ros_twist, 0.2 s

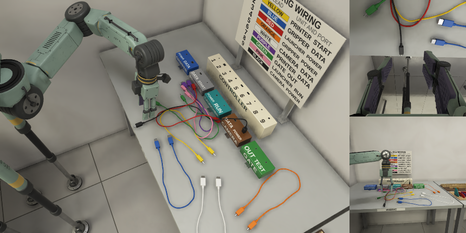R 608 -74 127, -16 -2 -99, 13 -99 0, 58. Base. Camera 523 -655 896, 19 54 -82, 94 -33 0

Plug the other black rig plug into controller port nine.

twist: {linear: {x: -0.067, y: 0.045, z: -0.163}, angular: {x: -0.02, y: 0.12, z: 0.00}}
gripper: {position: 0.058}
cmd_vel: {linear: {x: 0.000, y: 0.000}, angular: {z: 0.00}}
